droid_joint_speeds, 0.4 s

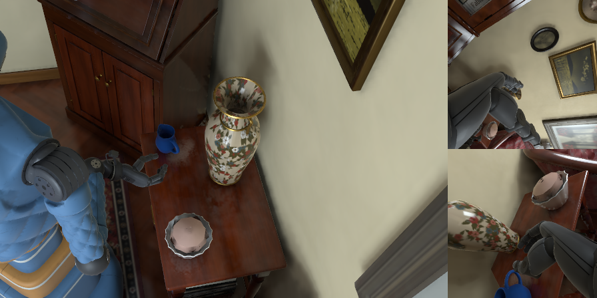R joints -10 19 -37 113 121 87 11, 387 -275 132, 97 -15 -20, -22 -89 -41, 28, tips 17 24 124, 26 69 125, 6 69 124, -15 69 121. L joints 65 35 -22 122 -86 60 -67, 401 52 682, -31 -94 15, -87 34 36, 96, tips 17 13 122, 29 -106 123, 6 -107 125, -18 -107 121. Torso joints 441. Camera -323 -804 1609, 50 22 -84, 53 -84 10

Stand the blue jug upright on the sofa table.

done
